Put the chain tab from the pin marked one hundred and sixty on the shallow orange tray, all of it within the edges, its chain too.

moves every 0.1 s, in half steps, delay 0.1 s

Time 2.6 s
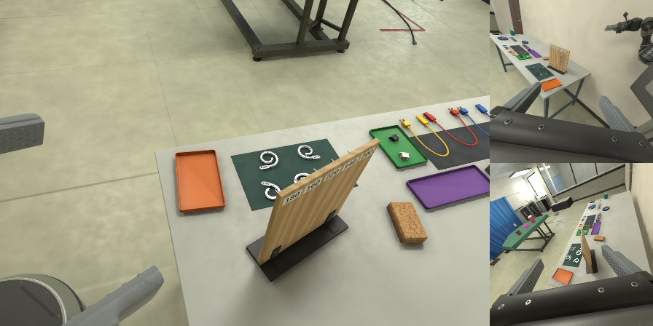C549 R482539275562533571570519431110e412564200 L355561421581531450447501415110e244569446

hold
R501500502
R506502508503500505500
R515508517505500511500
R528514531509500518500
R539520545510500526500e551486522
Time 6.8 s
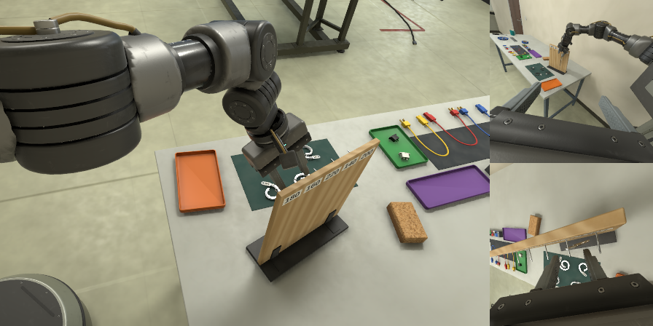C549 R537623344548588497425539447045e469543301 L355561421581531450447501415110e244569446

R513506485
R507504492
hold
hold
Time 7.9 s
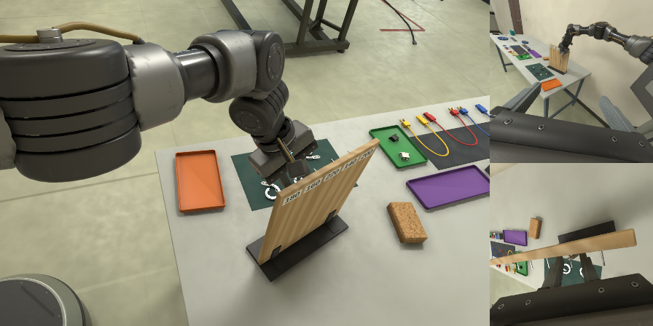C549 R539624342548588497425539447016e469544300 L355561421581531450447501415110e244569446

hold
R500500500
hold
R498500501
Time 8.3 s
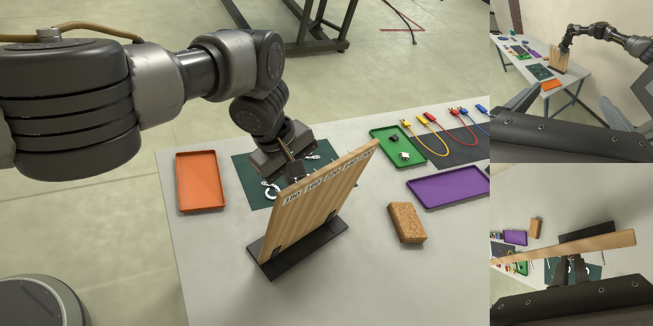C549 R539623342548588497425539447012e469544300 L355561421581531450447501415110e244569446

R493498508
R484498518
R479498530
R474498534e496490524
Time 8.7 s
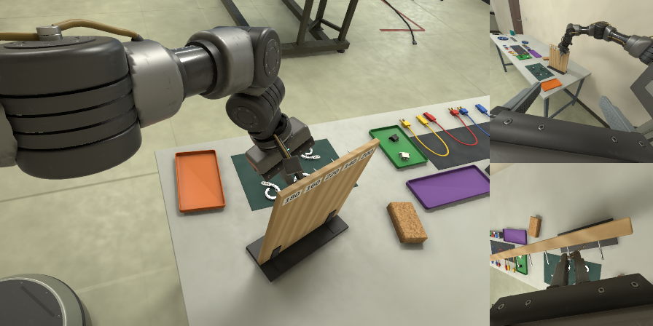C549 R537623345548588497425539447011e469544300 L355561421581531450447501415110e244569446

R465500543498496501500
R454502553498490501500
R440506564498478501500
R428508576498468501500
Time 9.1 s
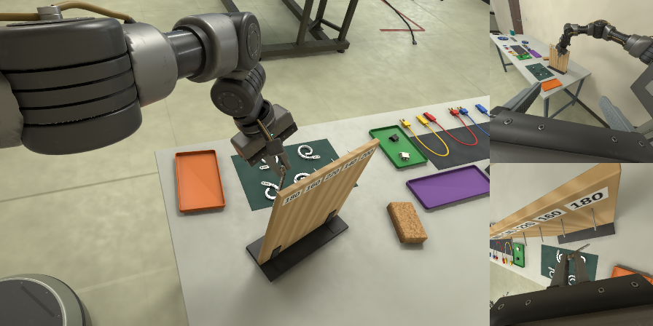C549 R529624354548588498427538443011e468542305 L355561421581531450447501415110e244569446

R418510583499462503500
R415514587499460503500
R414516585499460503500e492496526
R415518587499460503500e490496534
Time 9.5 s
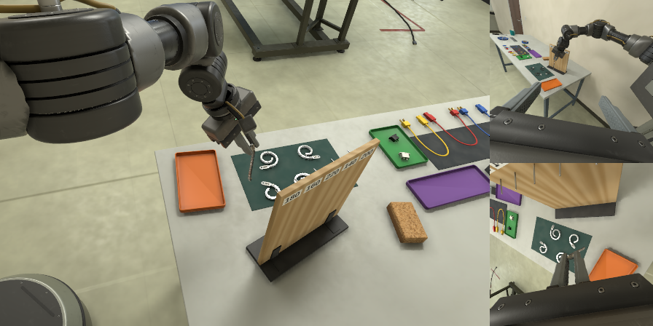C549 R513626370546588509444537426011e467542308 L355561421581531450447501415110e244569446

R414520585499458503500e489500538
R414522585499458503500e488508541
R417524582499460503500e486508544
R422528577499462503500
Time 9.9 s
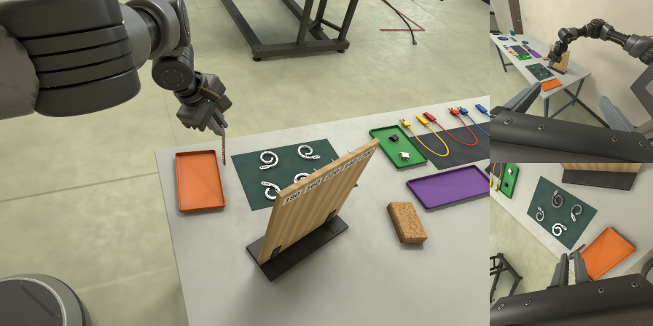C549 R496630387541589521467535413011e465542316 L355561421581531450447501415110e244569446

R433528565501468502500
R445526553500474500500
R462522536500480500500
R475516523500486500500
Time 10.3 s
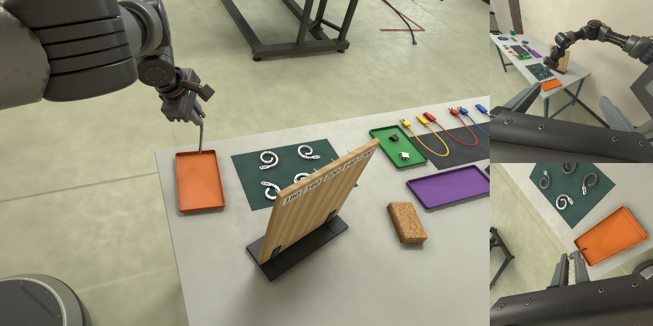C549 R484636399535589528486534407011e462545324 L355561421581531450447501415110e244570446

R487510510
hold
R500500500
hold
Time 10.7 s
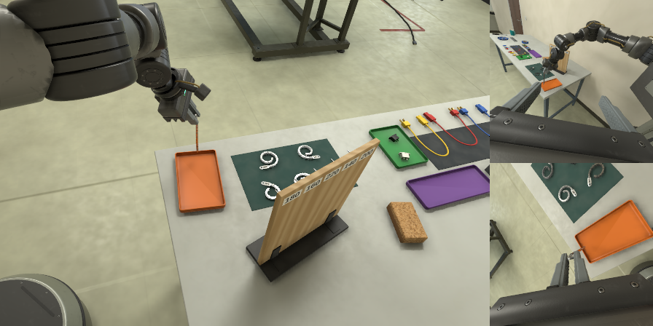C549 R481638401534589529490535407011e461547326 L355561421581531450447501415110e244570446

hold
hold
hold
hold
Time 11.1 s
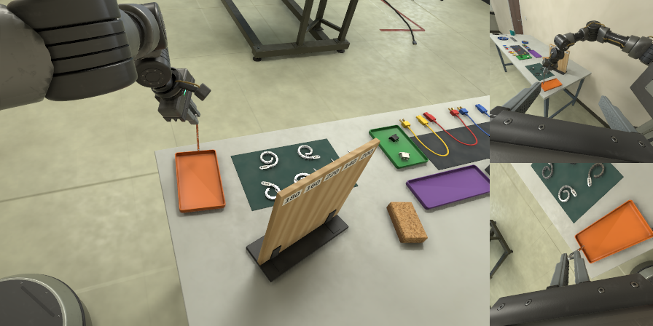C549 R481637401534589529489535407011e461547326 L355561421581531450447501415110e244570446

hold
hold
hold
hold
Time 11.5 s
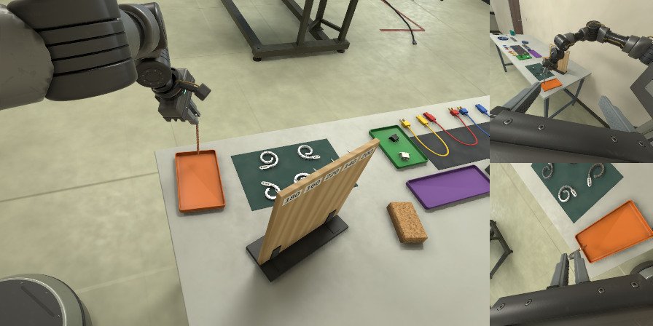C549 R481637401534589529489535407011e461547326 L355561421581531450447501415110e244570446

hold
hold
hold
hold
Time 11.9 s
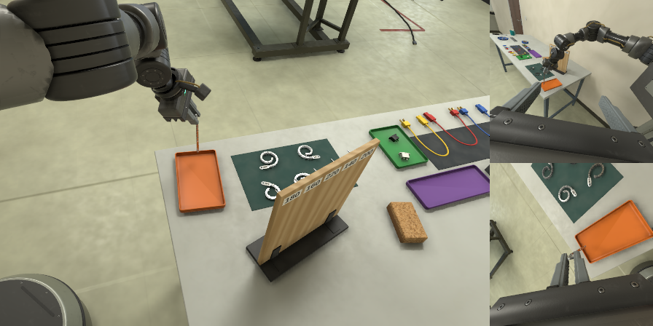C549 R481637401534589529489535407011e461547326 L355561421581531450447501415110e244570446

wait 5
R503510501
R504522500
R506538495
R507546486
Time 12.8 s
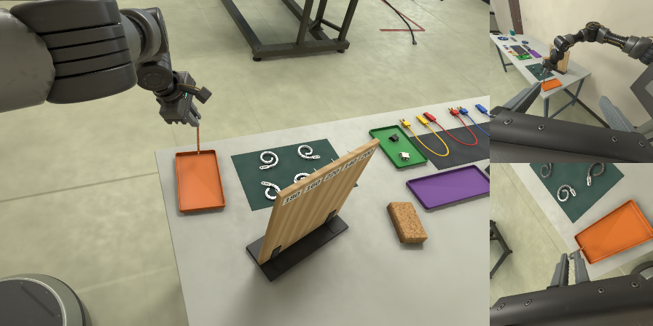C549 R482640401534589529489535407011e461548327 L355561421581531450447501415110e244570446

R507552472
R505550460
R504548452e513520467
R504548452e511520468
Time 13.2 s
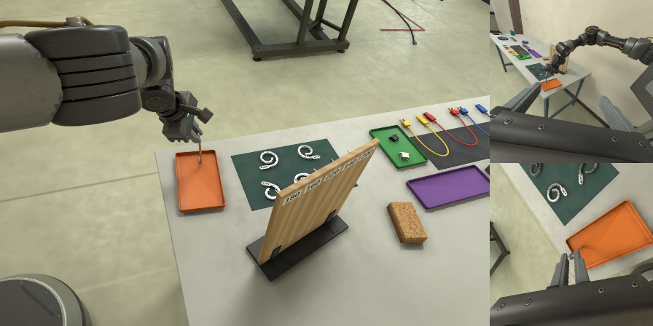C549 R483650396534590529489534407011e462554324 L355561421581531450447501415110e244570446

R504548452e511518468
R502550453e510524466
R504548452
R504546454
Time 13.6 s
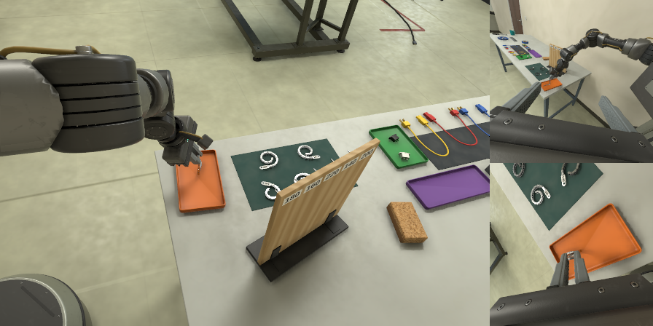C549 R484660386534589529489535407011e464558318 L355561421581531450447501415110e244570446

R504548452
R501544455
R502538462e504534463
R502532468
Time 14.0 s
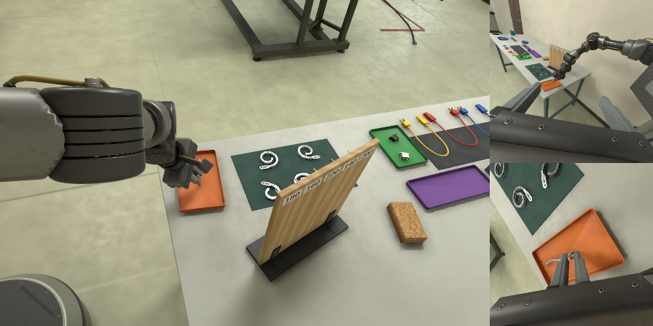C549 R484670376534590529489535407011e466565310 L355561421581531450447501415110e244569446

R504524476
R502518481
R501510488
hold
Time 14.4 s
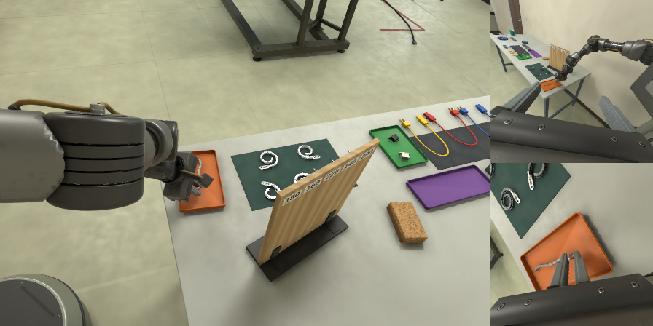C549 R485674372534589529489535407011e466568306 L355561421581531450447501415110e244569446

hold
R498500501500500500527
hold
R500500500
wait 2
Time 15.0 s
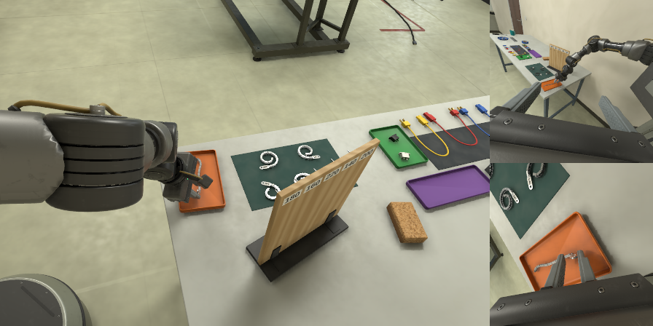C549 R485674372534589530489535407031e466568306 L355561421581531450447501415110e244569446

hold
R500498500
R499488498
R499474498
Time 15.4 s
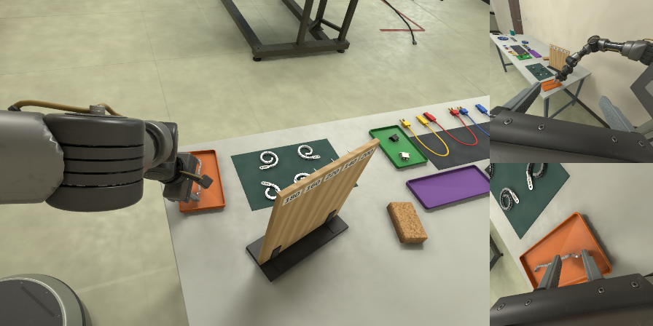C549 R485674372534589529489535407038e466568306 L355561421581531450447501415110e244569446

R496454497
R494438496
R489424490
R485418487e510448471
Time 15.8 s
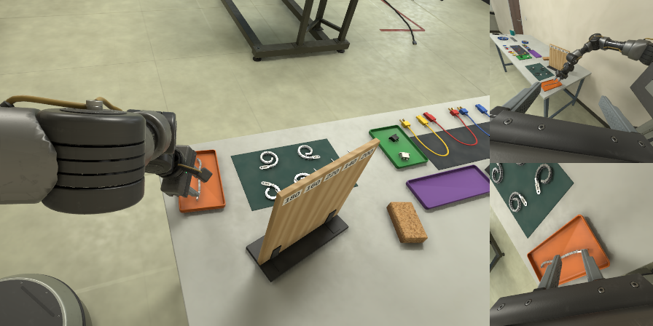C549 R485666372534589530489535407038e468563303 L355561421581531450447501415110e244569446

R484422485
R484434485498500501500
R486452489
R489468492
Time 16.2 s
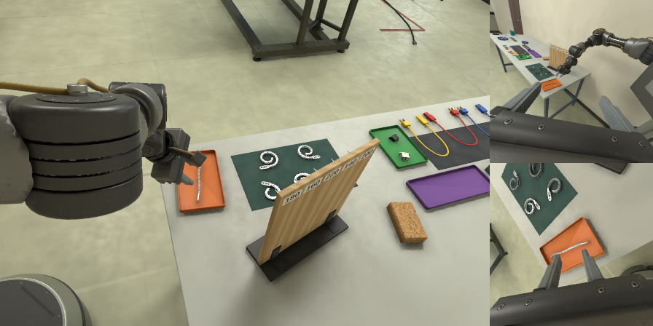C549 R481651369534589530490535407038e469554297 L355561421581531450447501415110e244569446

R494486496
R497494499
hold
hold
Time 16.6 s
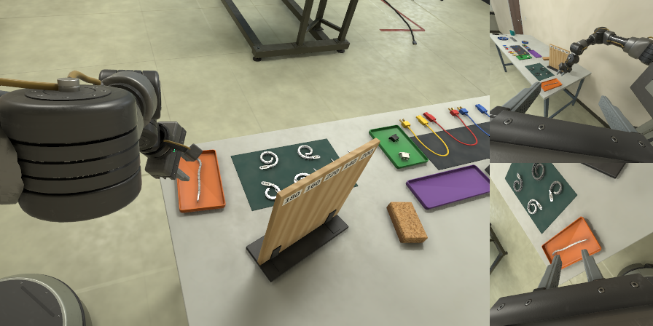C549 R480647368533590529489534407038e469552296 L355561421581531450447501415110e244569446

hold
hold
hold
hold
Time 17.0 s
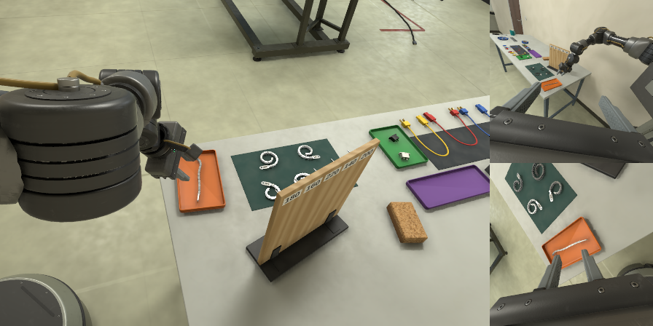C549 R480647368533590529489534407038e469552296 L355561421581531450447501415110e244569446

hold
hold
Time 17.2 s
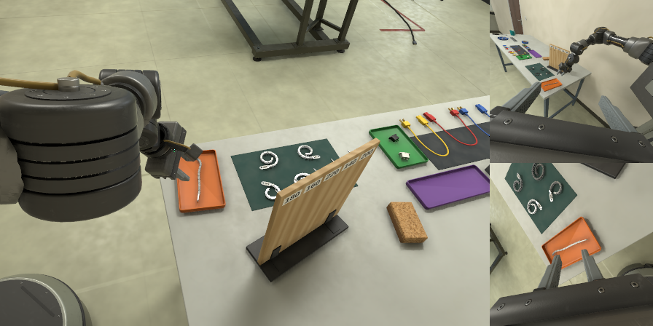C549 R480647368533590529489534407038e469552296 L355561421581531450447501415110e244569446

R500500500
done
